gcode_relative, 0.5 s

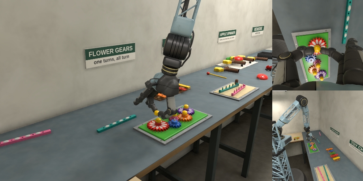R 527 -266 87, 19 -13 -97, 40 -89 20, 15, tips 0 -21 157, 30 103 173, 0 17 159, -30 95 176. Base. Camera 765 534 478, -18 -93 -33, -98 19 0

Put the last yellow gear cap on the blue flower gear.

G91 G1 X-72.7 Y-15.5 Z-13.4 A4.4 B8.3 C5.0 S0.0
